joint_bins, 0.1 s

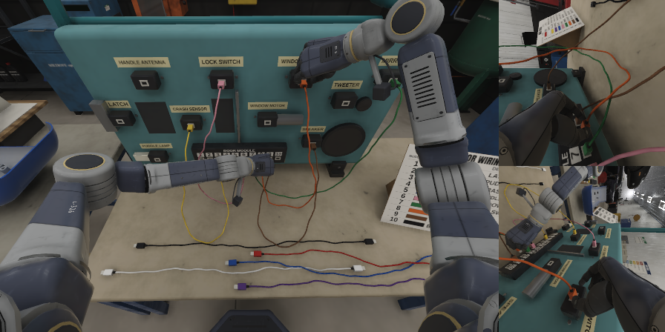R joints 30 80 -37 74 76 -83 -77, 638 -152 464, 71 1 -70, -5 100 -3, 11, tips 15 28 124, 15 66 126, 6 43 74, -10 40 66, -21 39 59. L joints 18 75 -108 73 40 -18 -13, 618 -46 131, 71 2 -71, -2 100 0, 3, tips 15 -34 125, 15 -61 126, 7 -45 63, -10 -43 56, -22 -42 50. Torso joints 591. Base. Head 0 48. Camera 114 -1 710, 67 0 -75, 0 -100 0

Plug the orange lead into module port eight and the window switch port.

128 128 128 128 128 128 128 30 128 128 128 128 128 128 128 128 128 128 128 128 128 128 128 119 146 105 122 161 145 122 0 128 128 128 128 128 128 128 128 128 128 128 128 128 128 128 128 128 128 128 128 128
